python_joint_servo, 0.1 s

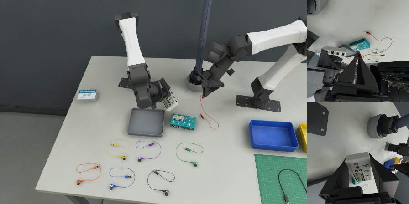R joints 27 -10 135 62 49 -6, 137 -139 77, -37 55 -75, -37 65 67, 60. L joints 72 -23 125 46 101 22, 159 56 126, 35 -43 -83, 73 68 -5, 7. Camera 848 53 919, -59 -21 -78, -25 97 -6
right.servo_j([0.470, -0.183, 2.356, 1.080, 0.848, -0.107])
right.gripper.move(0.060)
left.servo_j([1.250, -0.409, 2.190, 0.797, 1.771, 0.391])
left.gripper.move(0.007)

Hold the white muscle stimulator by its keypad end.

right.servo_j([0.624, -0.209, 2.472, 0.882, 0.736, 0.090])
right.gripper.move(0.050)
left.servo_j([1.250, -0.409, 2.191, 0.792, 1.768, 0.391])
left.gripper.move(0.000)
